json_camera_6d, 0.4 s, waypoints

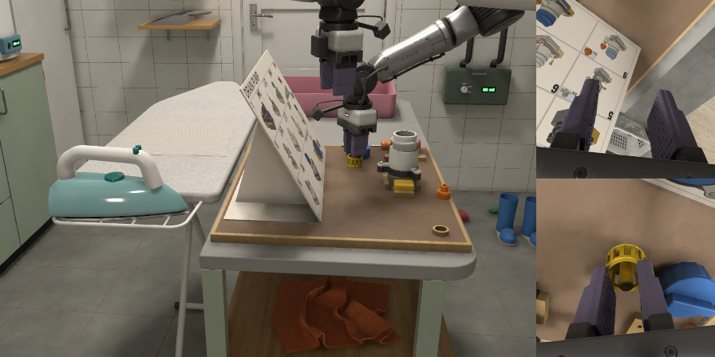R 210 -73 1393, 1 93 37, -39 -34 86, 23. L 128 -174 1075, 1 93 37, 33 35 -88, 46. Base. Camera 523, -1 -93 -38
{"right": {"position": [0.210, -0.073, 1.393], "rotation": [-0.922, 0.152, -0.357, -0.388, -0.342, 0.856], "gripper": 0.023}, "left": {"position": [0.128, -0.174, 1.075], "rotation": [0.945, -0.132, 0.298, 0.326, 0.351, -0.878], "gripper": 0.046}, "base": [0.000, 0.000, 0.000]}

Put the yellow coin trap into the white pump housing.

{"right": {"position": [0.210, -0.073, 1.393], "rotation": [-0.922, 0.158, -0.354, -0.387, -0.341, 0.857], "gripper": 0.000}, "left": {"position": [0.128, -0.174, 1.075], "rotation": [0.945, -0.133, 0.298, 0.326, 0.363, -0.873], "gripper": 0.046}, "base": [0.000, 0.000, 0.000]}
